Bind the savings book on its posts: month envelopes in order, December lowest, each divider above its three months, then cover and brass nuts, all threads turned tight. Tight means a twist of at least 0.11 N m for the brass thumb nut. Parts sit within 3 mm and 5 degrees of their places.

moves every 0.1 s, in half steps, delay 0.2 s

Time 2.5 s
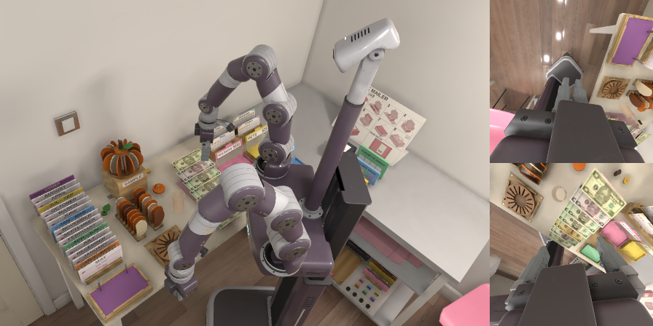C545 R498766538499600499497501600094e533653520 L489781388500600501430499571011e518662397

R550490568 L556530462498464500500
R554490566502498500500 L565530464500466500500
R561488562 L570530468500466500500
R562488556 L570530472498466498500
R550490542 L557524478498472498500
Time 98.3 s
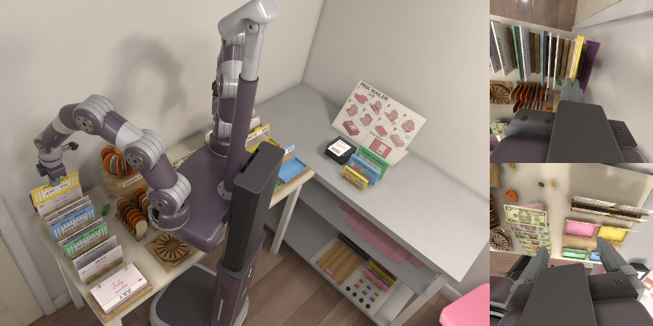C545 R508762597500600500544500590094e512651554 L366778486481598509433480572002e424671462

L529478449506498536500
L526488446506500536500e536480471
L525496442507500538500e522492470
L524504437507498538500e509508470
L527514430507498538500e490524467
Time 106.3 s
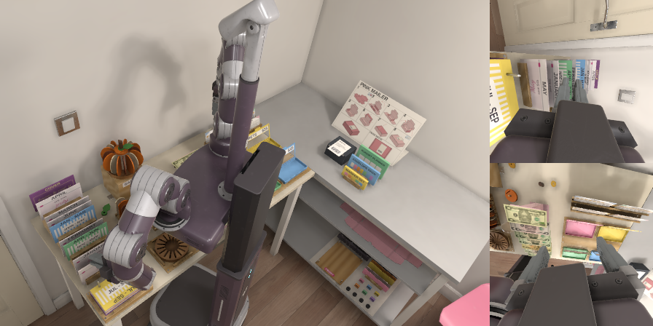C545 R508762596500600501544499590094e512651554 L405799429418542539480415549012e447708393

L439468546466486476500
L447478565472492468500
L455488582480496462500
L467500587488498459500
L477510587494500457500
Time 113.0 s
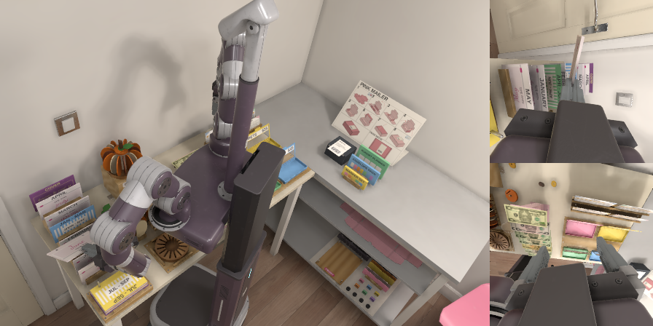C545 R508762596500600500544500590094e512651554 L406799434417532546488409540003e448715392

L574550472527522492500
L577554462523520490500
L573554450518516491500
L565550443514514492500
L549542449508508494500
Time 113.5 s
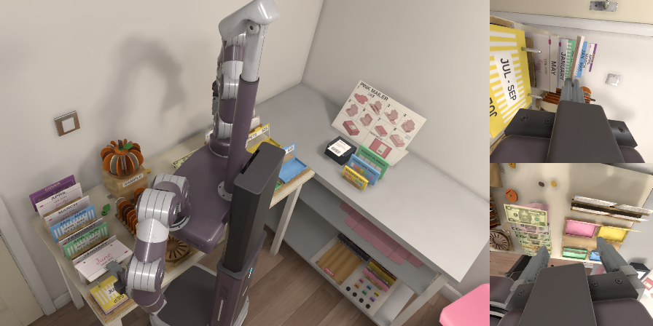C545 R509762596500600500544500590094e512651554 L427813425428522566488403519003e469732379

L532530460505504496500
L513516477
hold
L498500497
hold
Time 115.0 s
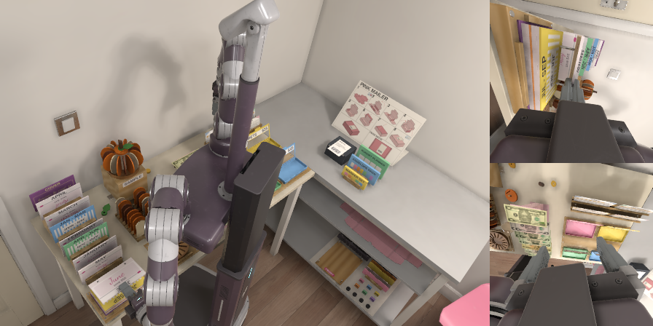C545 R509762596500600500544500590094e512651554 L435824416432520570487402515003e475744377

L500510500
L500510503
L500510503
L500510500
L500510500
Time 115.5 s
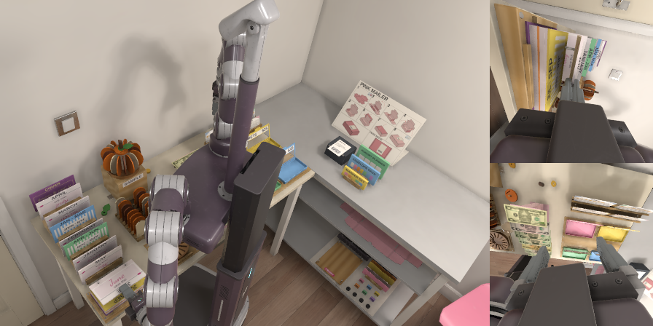C545 R509762596500600500544500590094e512651554 L435827416432520570486402515003e475747378

L498510501
L498510501
L500510500
L500510503500500500510
L500506503500500500509
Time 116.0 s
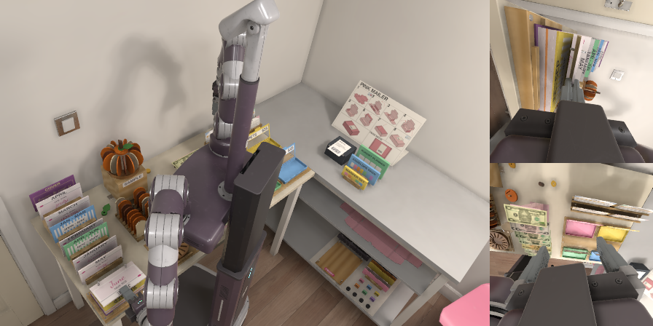C545 R509762596500600500544500590094e512651554 L435830416432520570486402515003e475750378

hold
hold
hold
hold
hold
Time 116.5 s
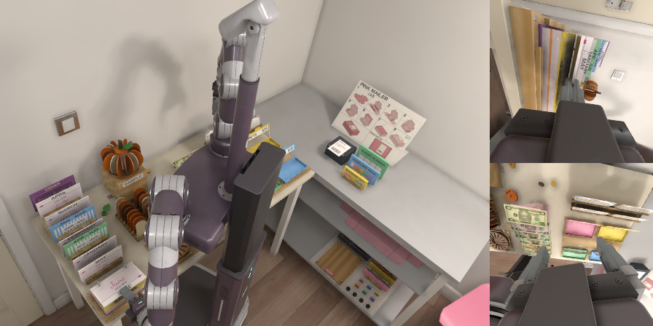C545 R509762596500600501544500590094e512651554 L435831416432520570486402515012e475751379

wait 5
L508496494
L516494485
L519494479
L518490484
L501474504497500500500
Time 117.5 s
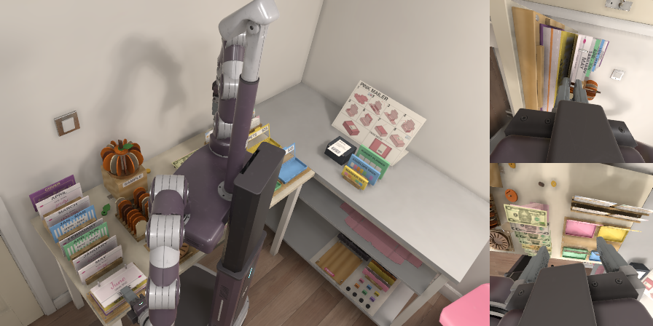C545 R509762596500600500544500590094e512651554 L437830414432520570486402515012e478750378

L481456528494498499500
Re500502500 L460434549492496499500e471418508
L443414560484492500500
L428408557477486503500
L419412549472482504500
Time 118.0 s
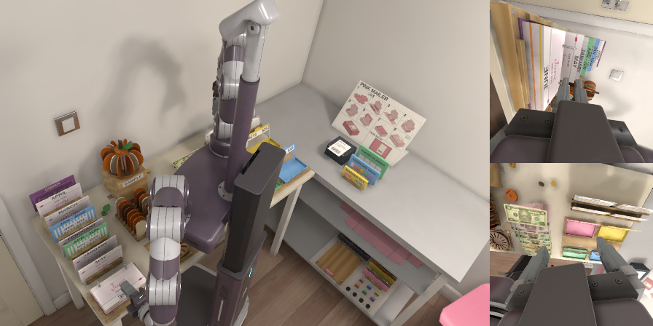C545 R509762596500600501544499590094e512652554 L433819420430525567485403520012e473732379

L422424536467478503500
L426438523463478501500
L433454512460478498500
L444466506459478494500
L455478505460482485500
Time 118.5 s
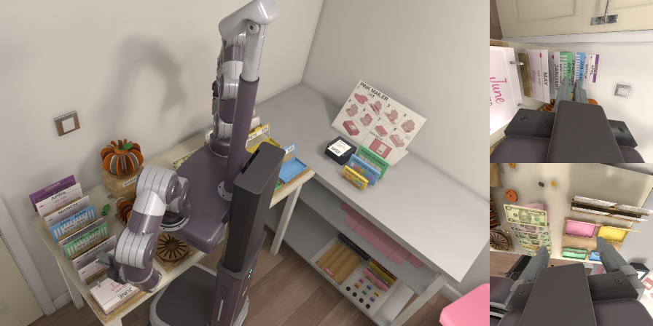C545 R508762596500600501544499590094e512652554 L412799430420542543480414546012e453705394

L465490504463484479500
L477502510466488473500
L487512516472490468500
L499526521479492463500
L509536524482494458500
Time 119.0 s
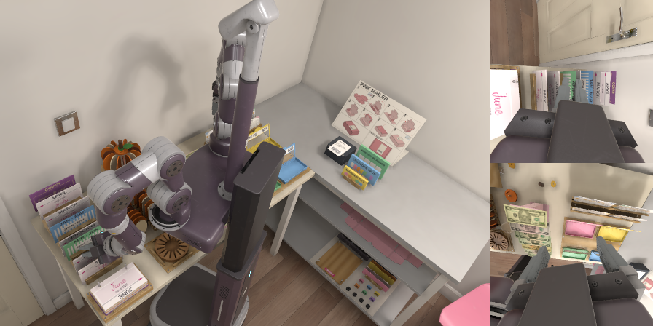C545 R508762597500600501544499590094e512652554 L402796432427567513458440568012e436688421

L516544523488498456500
L520548522492498455500
L523552523494498454500
L525552521497500454500
L519552518500500454500
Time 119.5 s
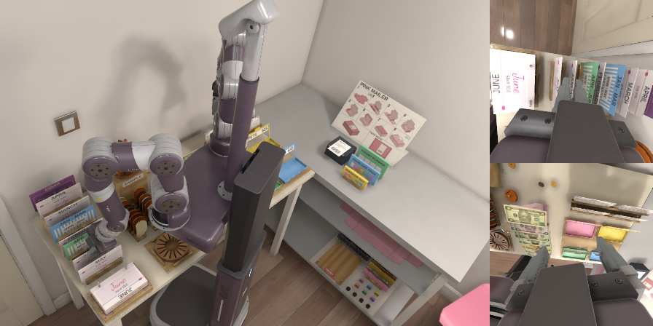C545 R508762597500600500544500590094e512652554 L405807439459591501437471572012e426686439

L515550516501500456500
L509538511501500463500
L504522505500500474500
L503510500500502487500
L502502499
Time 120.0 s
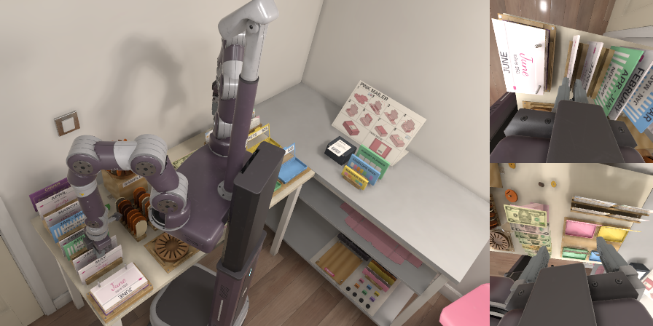C545 R508762597500600500544500590094e512652554 L409820443496600500431497572012e416694443

hold
hold
hold
hold
hold
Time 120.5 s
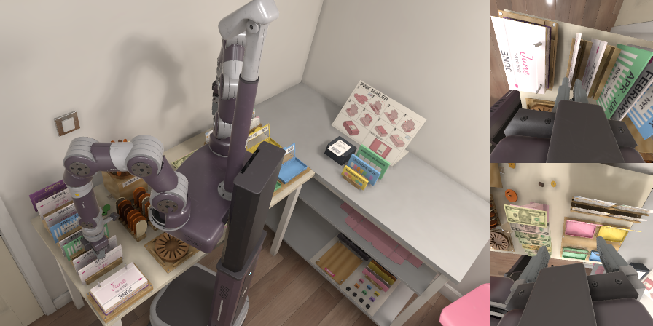C545 R508762597500600500544500590094e512652554 L409821443500600500432500573012e416694443

L502500499
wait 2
L500516497
L499532496e476532496
L499534496e475534497
L500530497e482530499
L500520500
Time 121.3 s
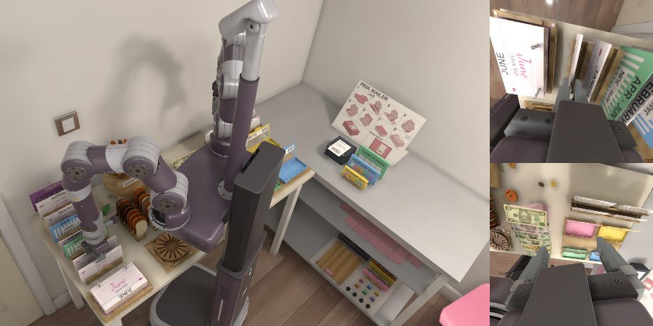C545 R508762597500600500544500590094e512651554 L409827443500600500432500573012e412700442

L500510500500500500488
L502504499
L502502499
hold
hold
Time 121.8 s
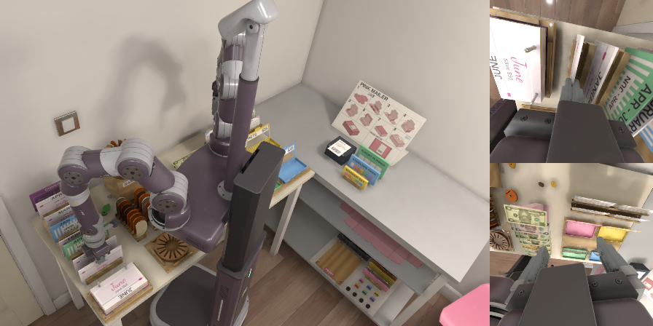C545 R508762597500600500544500590094e512651554 L409830443500600500431500573003e410703442

hold
hold
L502484499
L502464499
L502442499500500500500
Re500502500 L502428499e517430502
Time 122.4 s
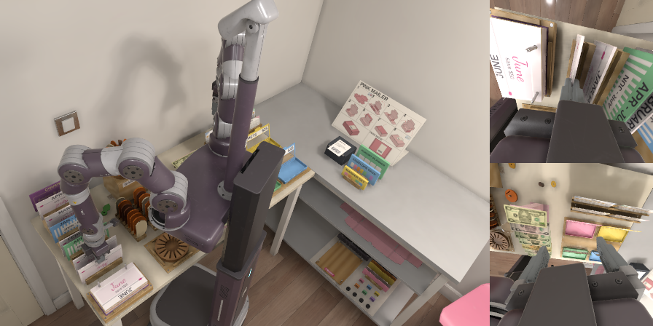C545 R508762597500600500544500590094e512652554 L409826443500600500431500573003e412699442

Re500502500 L502418499e513420500
Re500502500 L500414500500500500500e516418500
Re500502500 L493422498501500507500e523424500
L483432495500500516500
L476440489498498527500
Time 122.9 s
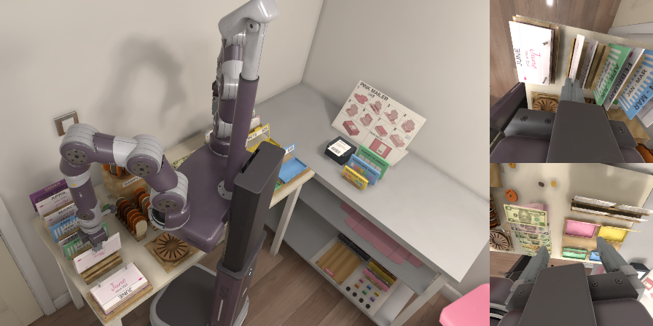C545 R508762597500600500544500590094e512652554 L408805443497600500431498573003e417678442

L472448481499498534500
L470460472497500538500
L471470467496500537500
L471478464496500537500
Re500502500 L475484461497500538500e500514464
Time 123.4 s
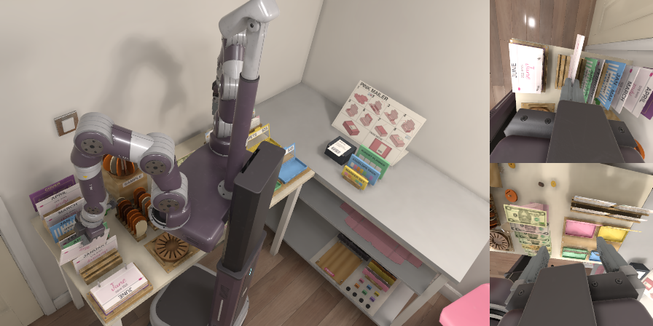C545 R509762597500600500544500590094e512652553 L401792437467594498435478573003e428669439

L479492461500500538500
L483496462503500539500
L490500465505502539500
L496506470510504538500
L504510476514506534500
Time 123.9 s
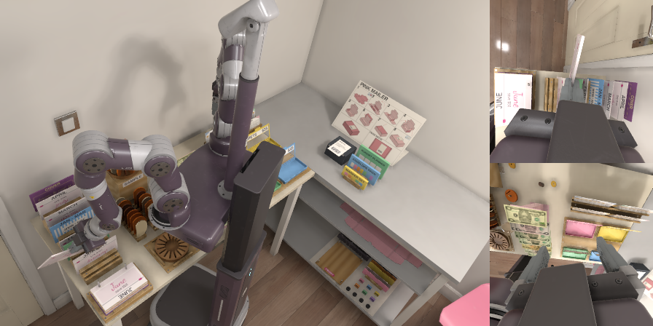C545 R508762597500600500544500590094e512652553 L395790427436576500447456573003e428677424

L510514484519508531500
L517518492525508526500
L524520499529512523500
L531520506531514519500
L537522511533516512500
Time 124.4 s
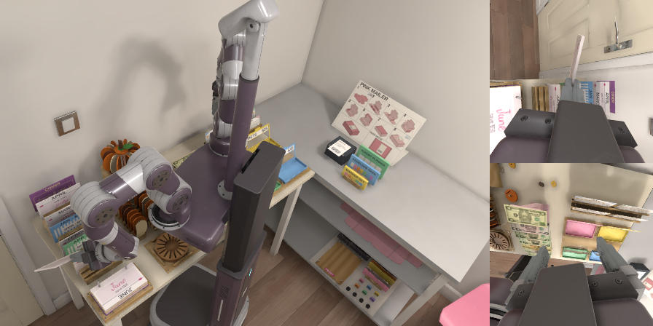C545 R508762597500600500544500590094e512652553 L398795423418554519468430564003e436697398

L543524512533518507500
L547526511532518505500
L553530509532520502500
L561534506533520500500
L566538499533520497500
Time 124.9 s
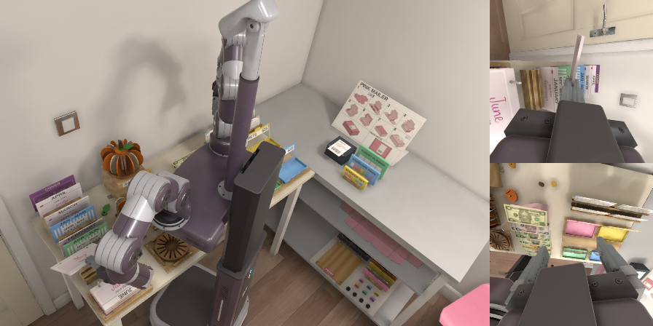C545 R508762596500600500544500590094e512652553 L411802426419537546483411542003e453714381

L569544491531522494500
L573552476526520495500
L571558464522518495500
L555550464515512496500
L535538470507506499500
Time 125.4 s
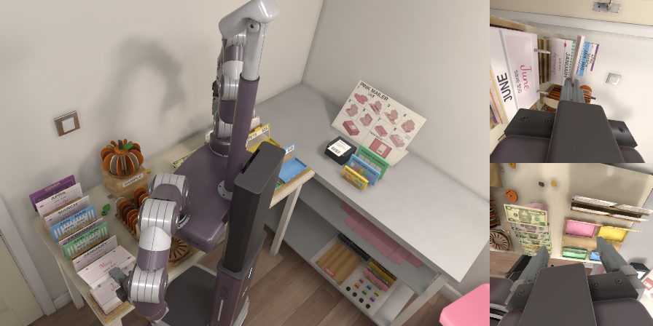C545 R509762596500600500544500590094e512652553 L428813422429524566486403520003e468730373

L515520483
hold
hold
hold
hold
